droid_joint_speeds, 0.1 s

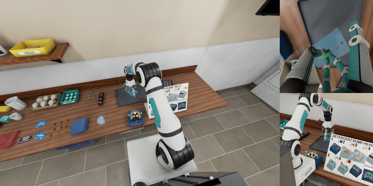R joints -11 50 76 0 53 71, 699 121 144, 1 0 -100, 51 -86 1, 11, tips 0 -13 146, 94 -31 144, 8 11 146, -7 11 146, -97 -32 142. Torso joints 766. Base. Camera 19 171 881, 63 -14 -76, -21 -98 0

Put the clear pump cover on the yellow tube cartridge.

[-0.07, -0.66, 1.04, 0.06, -0.38, -1.09, 1.00, 0.000, 0.000, 0.000, 0.000, 0.000, 0.000, 0.000, 0.000, 0.000, 0.000, 0.000, 0.000, 0.000, 0.000, 0.000, 0.000, 0.000, 0.000, 0.00]
